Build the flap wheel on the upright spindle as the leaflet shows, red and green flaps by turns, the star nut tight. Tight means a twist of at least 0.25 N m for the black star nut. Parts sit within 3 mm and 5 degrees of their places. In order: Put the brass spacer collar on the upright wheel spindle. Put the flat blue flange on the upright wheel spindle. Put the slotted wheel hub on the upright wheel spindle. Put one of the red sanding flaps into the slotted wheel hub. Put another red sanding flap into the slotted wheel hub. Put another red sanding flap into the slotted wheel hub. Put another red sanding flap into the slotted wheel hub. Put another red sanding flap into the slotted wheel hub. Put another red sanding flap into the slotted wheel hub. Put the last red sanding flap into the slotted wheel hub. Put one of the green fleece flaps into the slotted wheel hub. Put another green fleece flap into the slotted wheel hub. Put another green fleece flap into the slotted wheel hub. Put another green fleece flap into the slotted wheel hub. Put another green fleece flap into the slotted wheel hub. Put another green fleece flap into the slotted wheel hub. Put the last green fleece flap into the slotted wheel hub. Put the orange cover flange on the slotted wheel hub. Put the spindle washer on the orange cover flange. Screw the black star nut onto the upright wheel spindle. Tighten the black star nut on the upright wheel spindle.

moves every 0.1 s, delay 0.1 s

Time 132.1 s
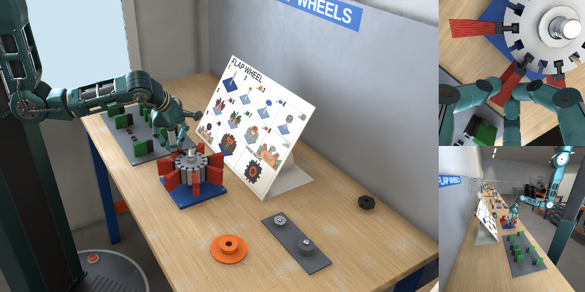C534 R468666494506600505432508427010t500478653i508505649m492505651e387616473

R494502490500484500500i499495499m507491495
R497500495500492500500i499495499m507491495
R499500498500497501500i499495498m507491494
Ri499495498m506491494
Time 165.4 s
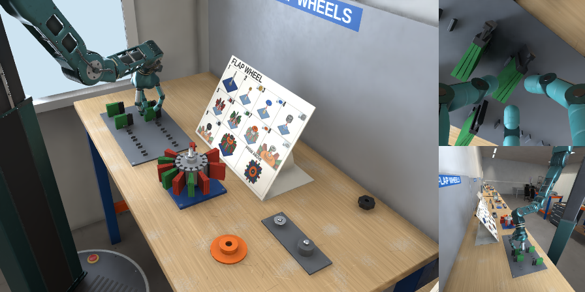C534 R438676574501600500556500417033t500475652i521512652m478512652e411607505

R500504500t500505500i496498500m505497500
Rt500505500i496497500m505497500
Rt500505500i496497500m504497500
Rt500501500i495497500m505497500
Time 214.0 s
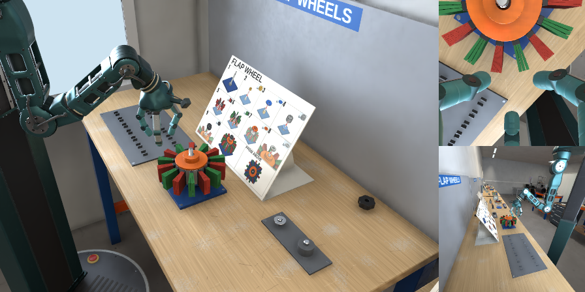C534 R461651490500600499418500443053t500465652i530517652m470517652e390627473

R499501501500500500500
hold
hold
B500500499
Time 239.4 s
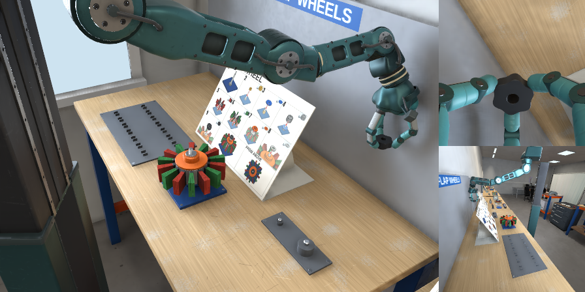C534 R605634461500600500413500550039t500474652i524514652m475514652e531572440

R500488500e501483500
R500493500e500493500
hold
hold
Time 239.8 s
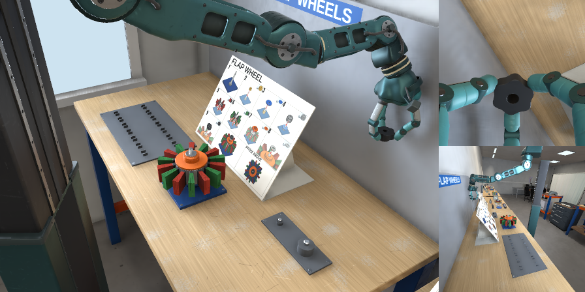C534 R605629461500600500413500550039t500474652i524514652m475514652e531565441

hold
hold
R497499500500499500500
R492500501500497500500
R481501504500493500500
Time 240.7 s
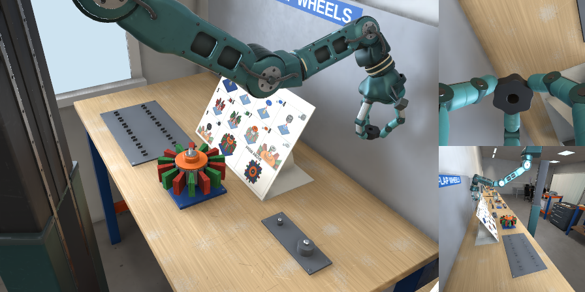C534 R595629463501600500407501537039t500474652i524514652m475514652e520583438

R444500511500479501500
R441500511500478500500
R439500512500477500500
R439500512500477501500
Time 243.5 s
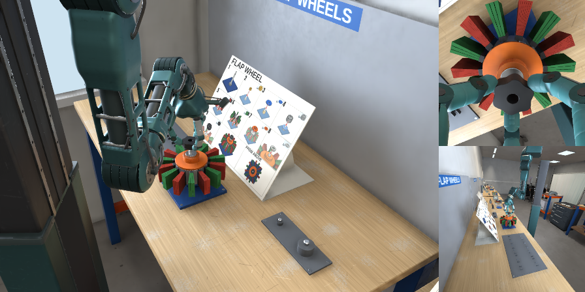C534 R483651482499600500451500413039t500474652i524514652m475514652e461616406

R500508500
R500509500500501500500
R500506500501508500500
R500502499501516500500
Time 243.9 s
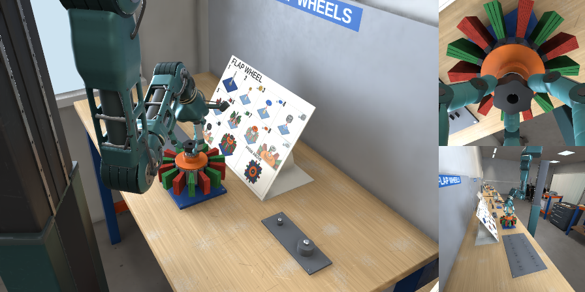C534 R484654482499600500449500414039t500474652i524514652m475514652e461616405

R500500499500527500500
R500501499499536501500
R500501499500540500500
R499500499500539500500
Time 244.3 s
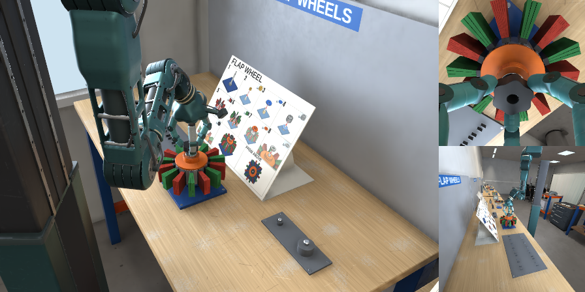C534 R484654482499600501419500442039t500474652i524514652m475514652e461616407

R499500499500533500500
R500500500499524500500i481489492m520489491
R500500500499513500500
hold
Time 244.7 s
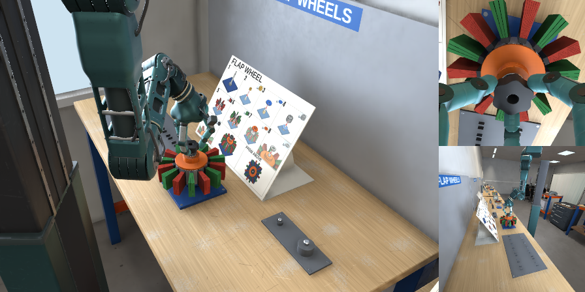C534 R484654482500600501402500480039t500474652i524514652m475514652e461615414

hold
R495499499500495501500t500512495i485492494m515492493
R490498498499491501500t500504498i495497498m505497498
R487498497499489501500t500501500i501500500m499500500
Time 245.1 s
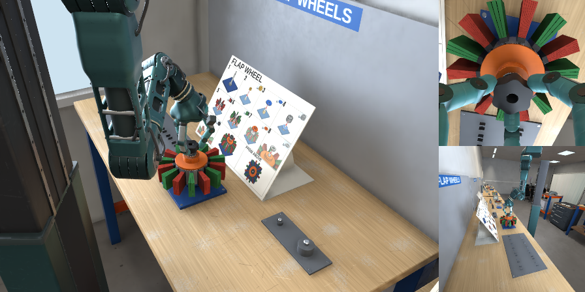C534 R483654481500600501402500478040t500472652i524514652m475514652e461615414

R485498494499489500500t500501499i502501500m498501500
R485499485500489500500t500503499i503502501m497502501
R486500477500488501500t500506498i504502500m497502500
R486501475500488501500t500508497i506503500m495503500
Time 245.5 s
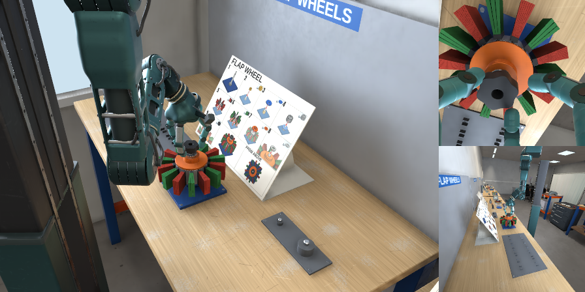C534 R480653478501600500407501464053t500456655i525515652m474515652e461616410

R484501480500488501500t500507497i509505500m491505500
R481501490500488501500t500508497m493504501
R480500501500489501500t500507497
R480500513500492501500
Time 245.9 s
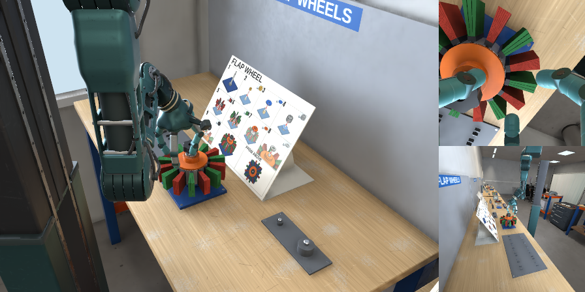C534 R475654469501600499413500450062t500461652i534520652m466520652e461616399

R483500522
R491500526t500496502
R500500525t500493503
R509500519t500490503
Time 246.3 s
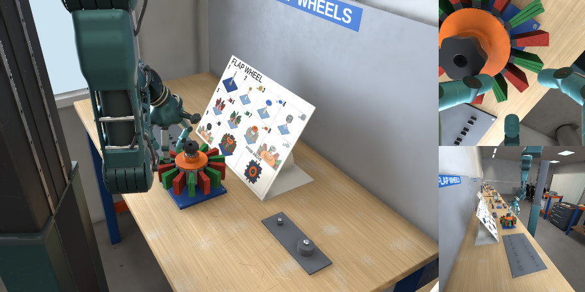C534 R469653477500600499416500446058t500468650i535520652m465520653e461616404

R516501512t500489503
R521501502t500488503
R523501491t500488503
R523501479t500489502
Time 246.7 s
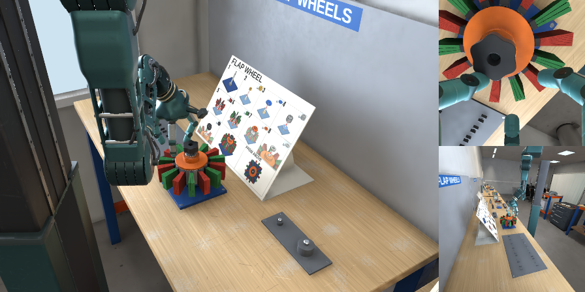C534 R473653483499600501417500445063t500461652i535520652m465520653e461616409

R517502471t500497500
R505502471t500504499
R494501476t500508499
R485500486t500511499
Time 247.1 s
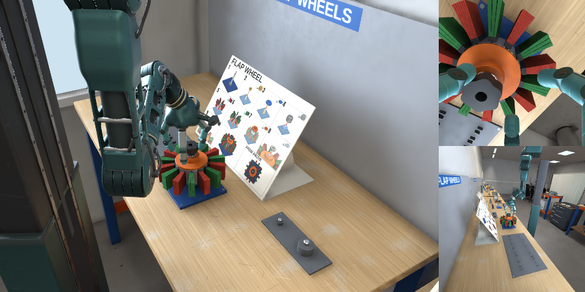C534 R479654473500600500416500446072t500448653i535520652m465520653e461616402

R480500496t500512499
R477500507t500514499
R477500519t500513498
R482500529
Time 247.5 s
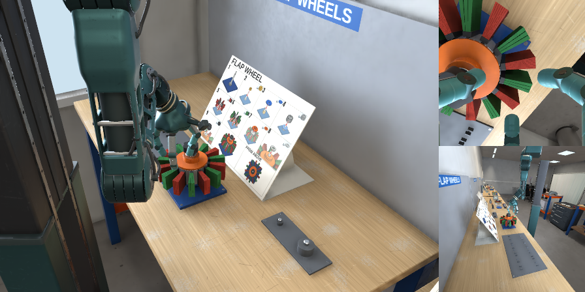C534 R473654470500600499415499448061t500464652i535520652m465520653e461615398

R491499530t500497500
R502500524t500493502
R512501516t500492502
R519500506t500493502
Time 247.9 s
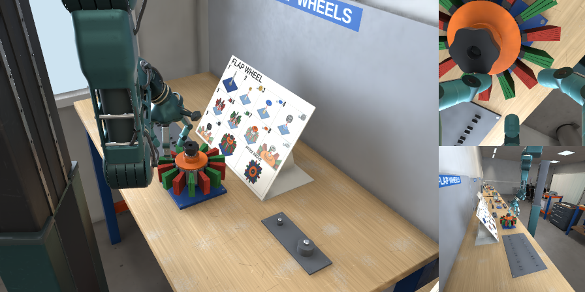C534 R469654480500600499416499446059t500467651i535520652m465520653e461616407

R522500496t500491502
R522501486t500490502
R520502475t500493501
R512502469
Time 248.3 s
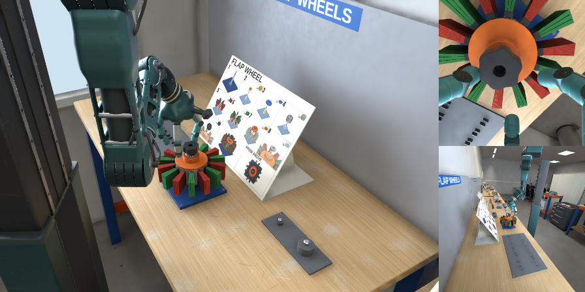C534 R477654481500600500417500445070t500451654i535520652m465520653e461616408

R502501470t500508499
R490500477t500512499
R482500488t500513498
R478500501t500513498
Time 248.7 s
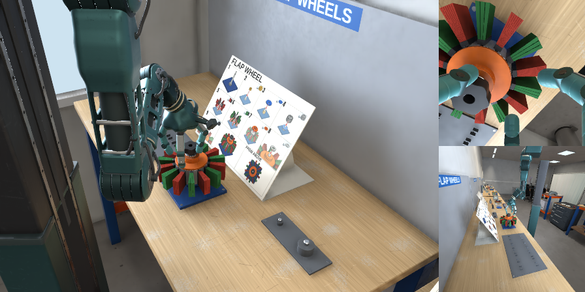C534 R478654470500600500416500446069t500452653i535520652m465520653e461616399

R477500513t500512498
R480500523
R487499527
R497500525t500494502
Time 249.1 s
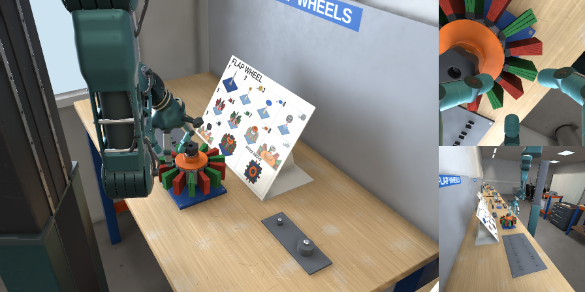C534 R470654474500600499415500447058t500469650i535520652m465520653e461616401

R506500521t500492502
R515500512t500491502
R520500503t500489502
R522500493t500488502
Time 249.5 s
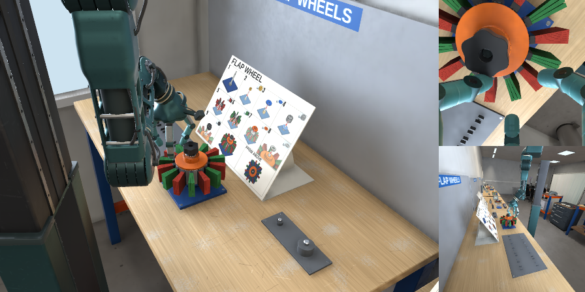C534 R471654482499600500416499445059t500467651i535520652m465520653e461616409

R523501482t500488502
R519502471
R509501468t500503500
R496501473t500508500
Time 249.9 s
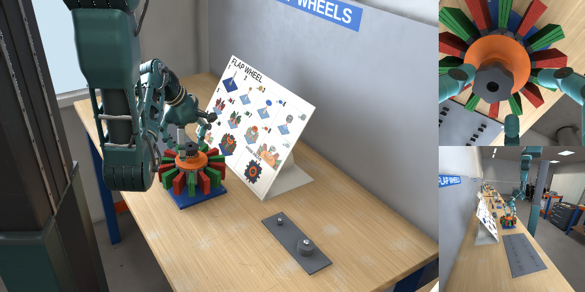C534 R479654477500600500416500445072t500448653i535520652m465520653e461616405

R486501482t500511499
R480501495t500512499
R477501505t500512498
R478500517t500510498
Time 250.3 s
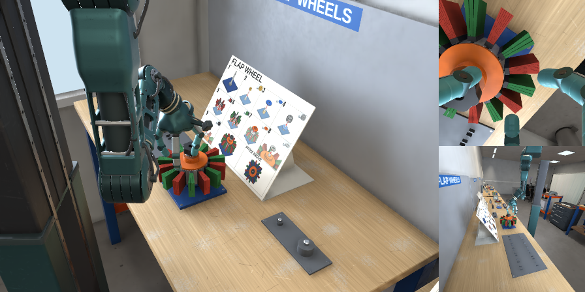C534 R476655469501600499415500448067t500455653i535520652m465520653e461615398

R479500527t500508499
R490500530t500498501
R498500527t500494502
R503500518t500492502
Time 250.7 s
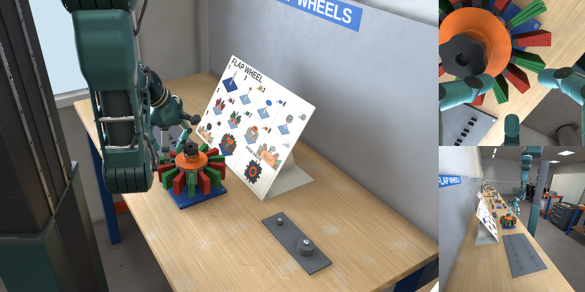C534 R469655478500600499416500446058t500469651i535520652m465520653e461616404

R503500509t500493501
R501499503
Rt500497501
hold
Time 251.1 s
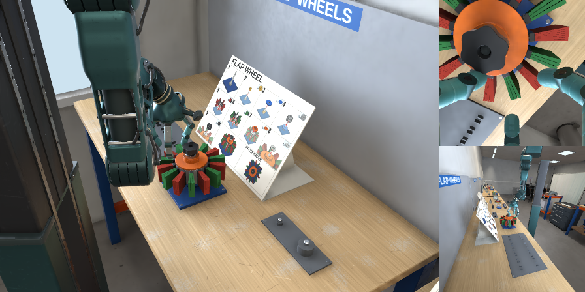C534 R470655482500600500416499446063t500461652i535520652m465520653e461616409

Rt500499500
hold
R503500500
R505500500
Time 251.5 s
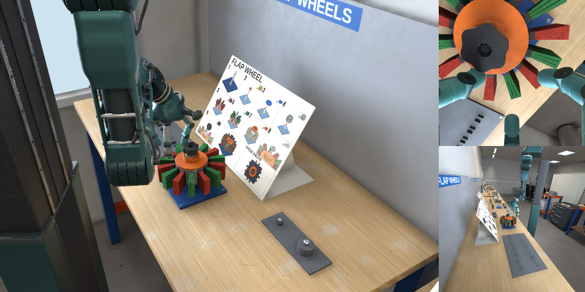C534 R469655482500600500416499446064t500459653i535520652m465520653e461616409

R505500500
R505500501
R507500501
R508500500
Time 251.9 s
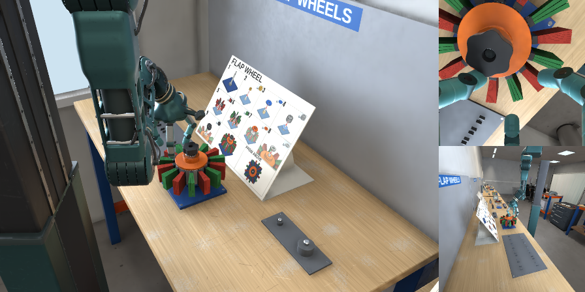C534 R471655482500600500416499446063t500461652i535520652m465520653e461616410

R508500499
R508500497
R508500496t500497501
R508501494
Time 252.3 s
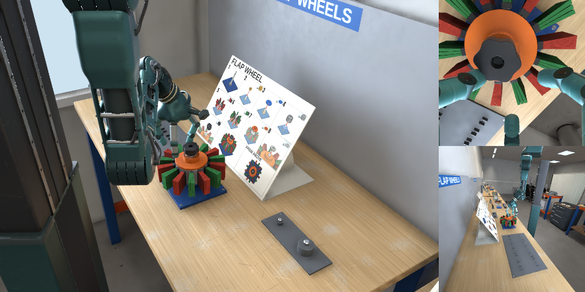C534 R473655483499600500416499445064t500460652i535520652m465520653e461616410

R507501493
R507501492
R507501491t500502500
R506501490t500504499
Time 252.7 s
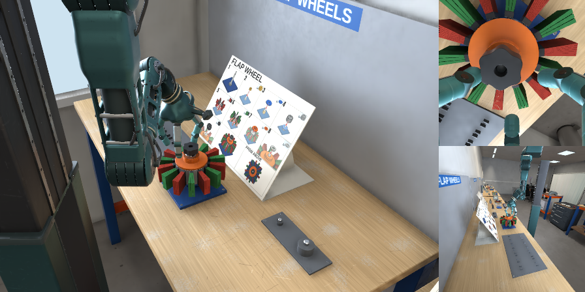C534 R476655482500600501417500445067t500456653i535520652m465520653e461616409

R506501490t500505499
R505501489t500507499
R504501489
R504501488t500509498
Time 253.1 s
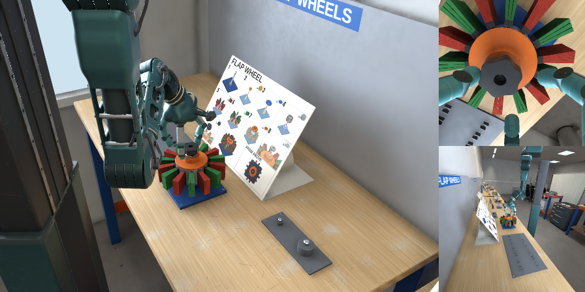C534 R478655481500600501417500445068t500454653i535520652m465520653e461616407

R504501487t500510498
R503501486t500512498
R502501486t500513498
R501501485t500514497
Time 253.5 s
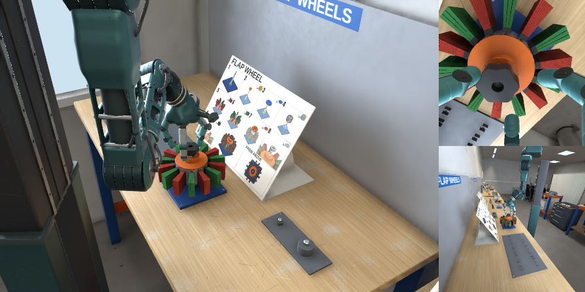C534 R479655479500600501417500445068t500453653i535520652m465520653e461616405

R500501484t500515497
R498500486t500516497
R496501488t500517497
R495501490t500518496
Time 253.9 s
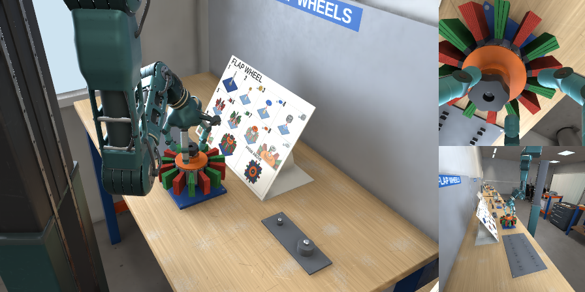C534 R481655475500600500416500446067t500455653i535520652m465520653e461616402

R494500493t500517496
R493500493
R492500493t500517496
R492500493
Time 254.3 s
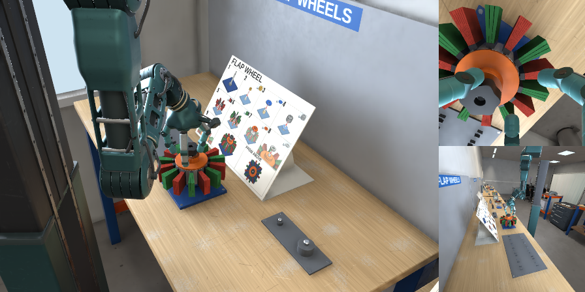C534 R481655473500600500416500446065t500458653i535520652m465520653e460616400

hold
hold
R498500502t500501500
Rt500496502
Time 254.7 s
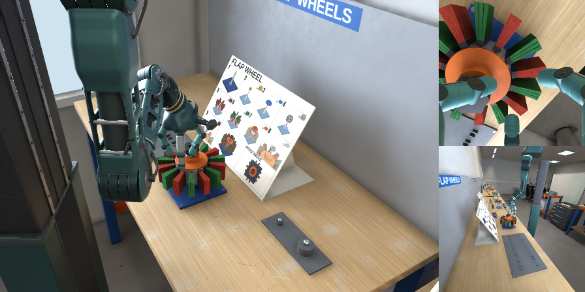C534 R479655471500600499416500446055t500473649i535520652m465520653e460615399

Rt500493503
Rt500490503
R501501500t500488503
R503501498t500487503
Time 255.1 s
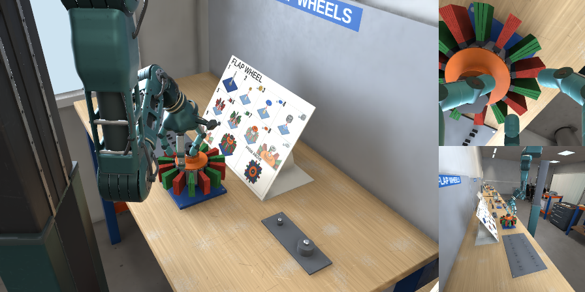C534 R479655470500600499416499446057t500470651i535520652m465520653e460615398

R505500499t500488502
R507500503t500490501
R508500508t500499500
R509501513t500502500
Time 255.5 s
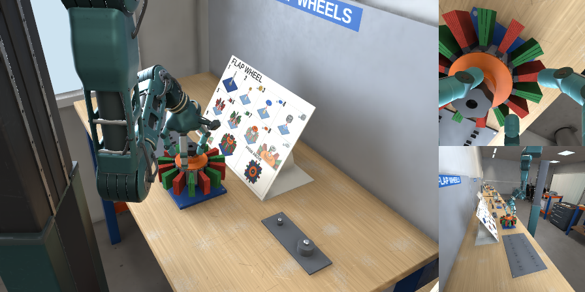C534 R481655471500600500416499446067t500456653i535520652m465520653e460615398

R507500517t500504500
R505500520
R502500519
R499500516
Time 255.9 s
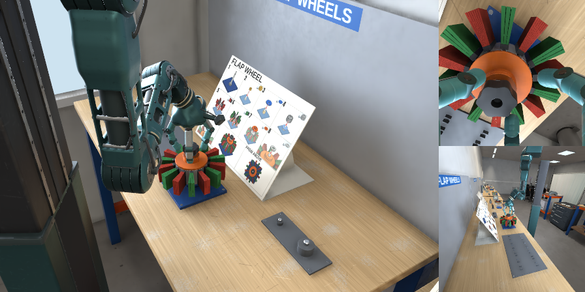C534 R483655478500600499416499446064t500459653i535520652m465520653e461616405

R498500510
hold
R500500500500499500500
hold
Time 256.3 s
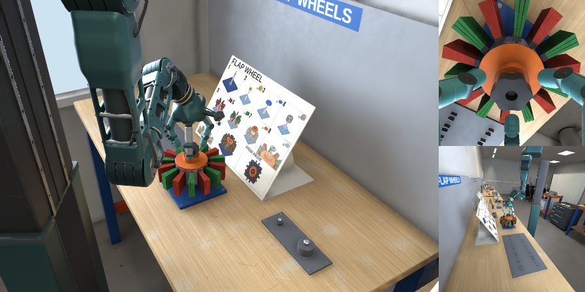C534 R483655482500600499416499446064t500460653i535520652m465520653e461616409

hold
R500500500501501500500t500502500m501499500
R500501500501502499500t500506500i496498501m505497500
Rt500506500
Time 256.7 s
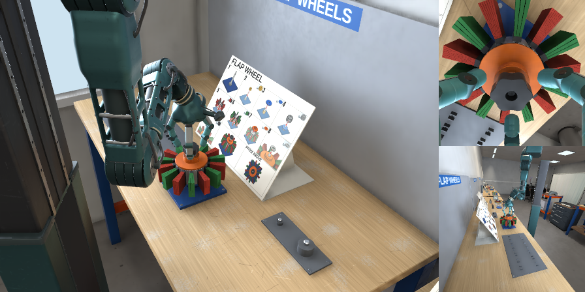C534 R483655482500600500416500446063t500461653i535520652m466520653e461616409

R500500500500501500500t500506499i496498500m505497500
Rt500507500i495497500m505497500
R500500500500501500500t500506500i495497500m505497500
R500500500500505500500t500505500i495497500m505497500
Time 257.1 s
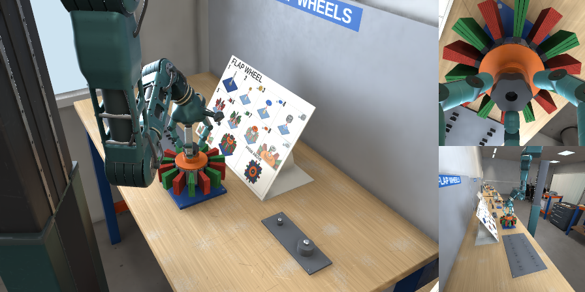C534 R483655482500600500415500447048t500469653i529517653m472516653e461616409

R500500500500510500500t500500499i495497500m505497500
R500500499500517500500i495497500m502499500
R500500499500523500500t500510497i490494496m510494496
R500500500500526500500t500519493i482489491m519489490
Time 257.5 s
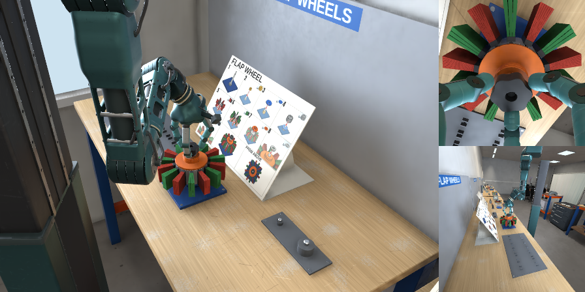C534 R483655481500600501407500463042t500469652i525514653m475514653e461616411

R500500501500526500500t500525490i475485486m527484484
R500500501500526500500i476486486
R500499500500525500500m526484485
R500499500500521500500m526484485
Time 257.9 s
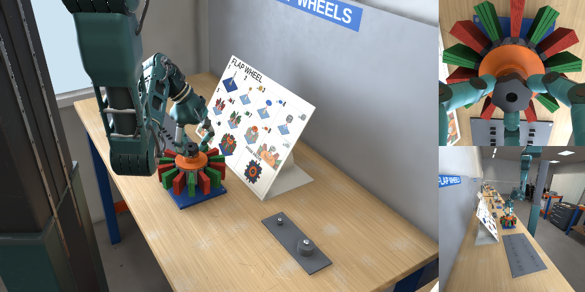C534 R483655482501600501400501499038t500472652i524514652m477514652e461615417

R500499500499516500500m526484485
R500499500499510501500
R500499500500505501500
hold
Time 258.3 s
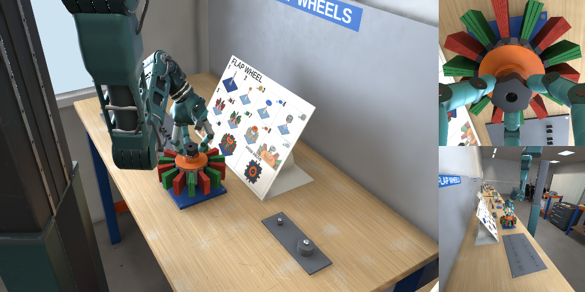C534 R483655482500600500401500517038t500472652i524514652m477514652e462614421

Ri476486486m525484485
Rm525484485
Rm525484485
Rm525484485
Rm525483485
R500498500m525483485
Ri476485486m525483485
Rm525483485
Rt500522490m525483485
Rt500512496i487492494m513491494
R500498500500501500500t500501500i499500500m501500500
R500498500500500500500t500499500i501500500m499500500
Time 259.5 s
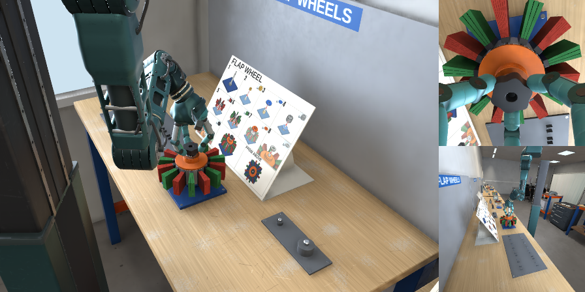C534 R483655482500600500401500517039t500472652i524514652m476514652e462614421

R499499500500499500500t500499500i501500500m499501500
R499500500500494500500t500498499i501500499m499501499
R500500499500486500500t500498499i501501499m498501499
R500500499500476500500t500493500i507504500m494504500
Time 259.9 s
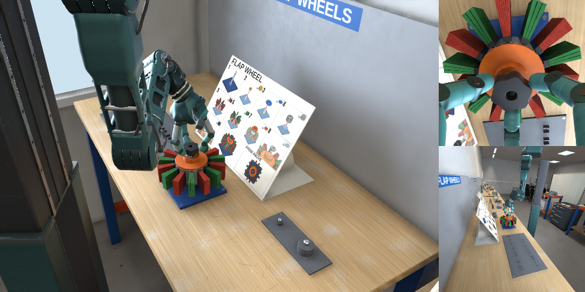C534 R483655482501600500400500510044t500469652i526515652m474515652e462615420

R500500499500465500500
R500500500500457500500t500496500i505503500
R500500499500452500500t500499500m498501500
R500500499500453500500
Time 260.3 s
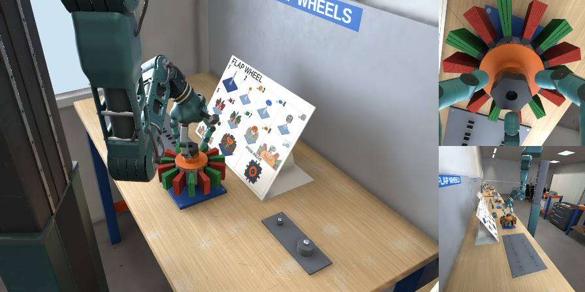C534 R483655482500600500409500459057t500463652i532519652m469518652e461615413

R500500500501457500500m499501500
R500500500501464500500
R501500500501473500500
R501500500501483500500
